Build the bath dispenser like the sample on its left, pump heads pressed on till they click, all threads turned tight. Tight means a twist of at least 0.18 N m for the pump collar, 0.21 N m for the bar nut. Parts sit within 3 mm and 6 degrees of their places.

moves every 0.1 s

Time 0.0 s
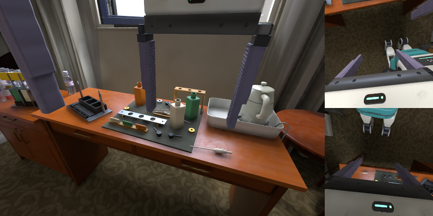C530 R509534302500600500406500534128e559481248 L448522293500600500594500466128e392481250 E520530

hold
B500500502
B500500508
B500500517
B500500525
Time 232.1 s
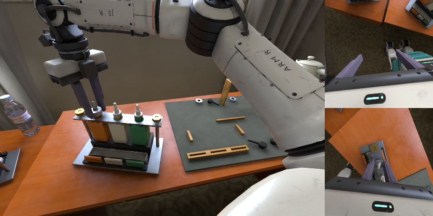C538 R446570335500600499561500579033e519508322 L406519229500600500583500556128e411480160 E466537

R500500501501555500500e499490495
R500500502501555499500
R500500502501554499500
R500500502501554499500
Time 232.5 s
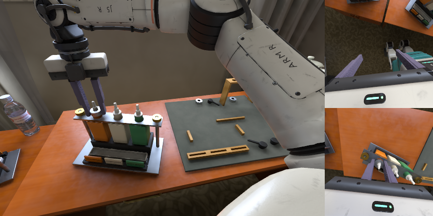C538 R446570335500600499600500510033e519505320 L406519229500600500583500556128e411480160 E466537

R500500502501554499500
R500500502501554499500
R501500502500555499500e497490493
R500500500500491500500
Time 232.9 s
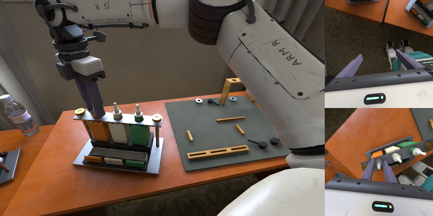C538 R446571335500600500576500435033e519502317 L406519229500600500583500556128e411480160 E466537

hold
R499500499
hold
hold
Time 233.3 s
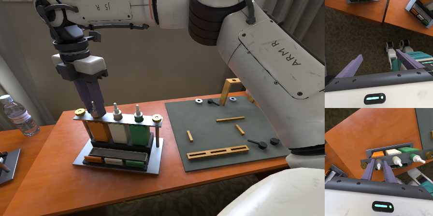C538 R446571335500600500591500459032e519503318 L406519229500600500583500556128e411480160 E466537

R499500499500516500500
R499500498500533500500
R499500498500540500500
R499500498500541500500
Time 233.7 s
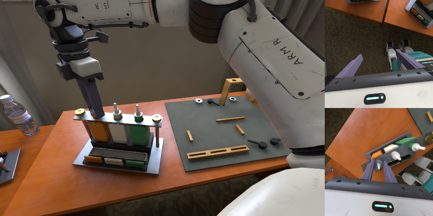C538 R446571335500600500570500429033e519501317 L406519229500600500583500556128e411480159 E466537

R500500499500543500500
R501500500499540500510
R501500500499524500508
R501500499500509500500
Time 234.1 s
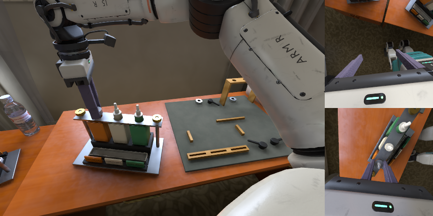C538 R446571335500600500528500404033e518499316 L406519229500600500583500556128e411480160 E466537

hold
hold
R500500501
hold
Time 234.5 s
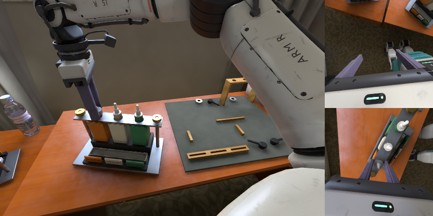C538 R446571335500600500524500403041e519499316 L406519229500600500583500556128e411480160 E466537

hold
hold
R500492500
R500482500
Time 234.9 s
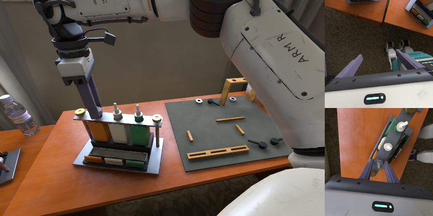C538 R446568335500600500524500403041e518499315 L406519229500600500583500556128e411480159 E466537

R500473500
R502469501500500500515
R511473507
R522480515500498500500
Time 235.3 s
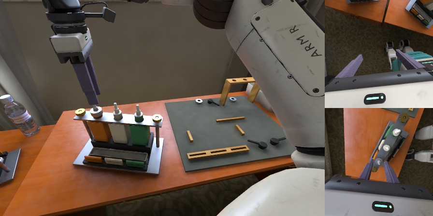C538 R449557337500600500525500403041e520495314 L406519229500600500583500556128e411480160 E466537

R535488525500494500500
R544493532500490500500
R550500535500484499500
R552507535500479499500
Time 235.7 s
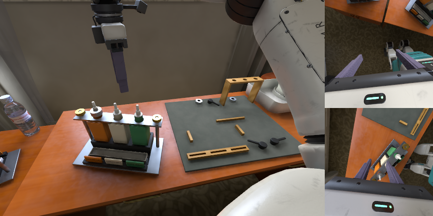C538 R469555351500600500543500410056e534495319 L406519229500600500583500556128e411480160 E466537

R551513534500477500500
R551517533500477500500
R551519532500477499500
R550519532500476499500e533514506
